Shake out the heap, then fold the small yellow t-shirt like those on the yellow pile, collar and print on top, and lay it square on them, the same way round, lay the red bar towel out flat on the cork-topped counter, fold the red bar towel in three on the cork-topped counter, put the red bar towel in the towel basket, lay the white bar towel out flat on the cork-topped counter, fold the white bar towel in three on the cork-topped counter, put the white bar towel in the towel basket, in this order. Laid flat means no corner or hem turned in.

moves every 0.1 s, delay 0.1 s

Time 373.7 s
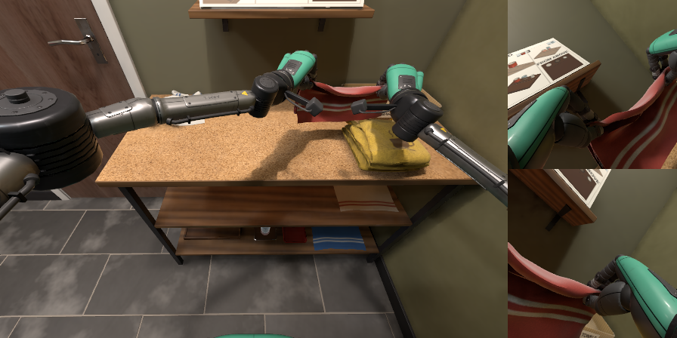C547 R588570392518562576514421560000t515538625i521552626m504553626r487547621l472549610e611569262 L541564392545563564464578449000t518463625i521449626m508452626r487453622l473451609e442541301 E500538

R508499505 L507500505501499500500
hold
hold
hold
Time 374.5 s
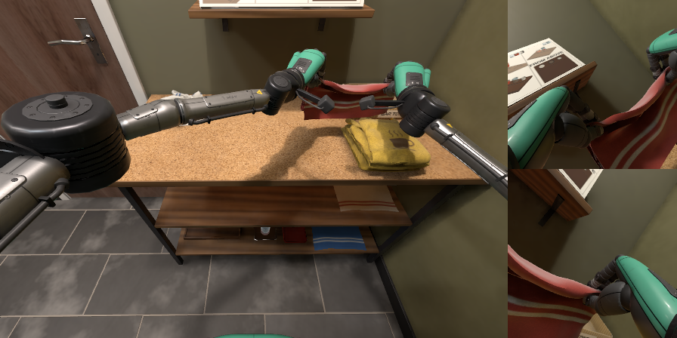C547 R592570394519562576515421560000t515538625i521552626m504553626r487547621l472549610e611569263 L546565394545562565465579449000t518463625i521449626m508452626r487453622l473451609e448543300 E500538

hold
hold
hold
hold
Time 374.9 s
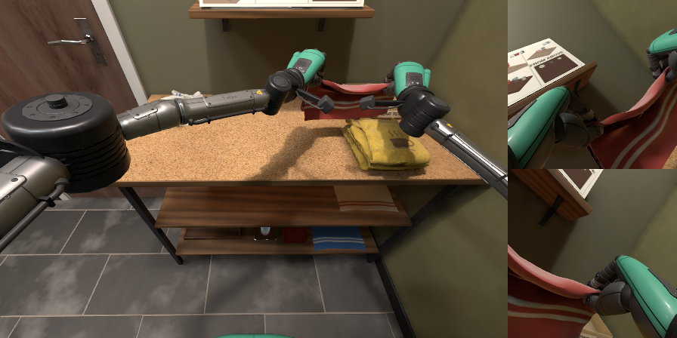C547 R592570394519562576515421560000t515538625i521552626m504553626r487547621l472549610e611569263 L546565394545562565465579449000t518463625i521449626m508452626r487453622l473451609e448543301 E500538

hold
hold
hold
hold
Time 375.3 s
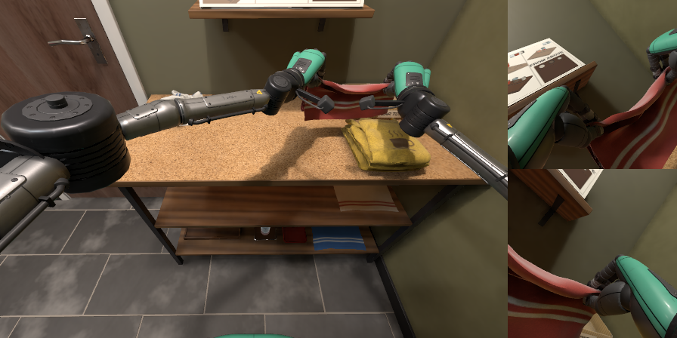C547 R592570394519562576515421560000t515538625i521552626m504553626r487547621l472549610e611569263 L546565394545562565465579449000t518463625i521449626m508452626r487453622l473451609e448543301 E500538

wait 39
R494500507500499500500 L494499506
R488501514500497500500 L488499512500499500500
R485501517500497500500 L485500515500498500500
R486501517500497500500 L485500515
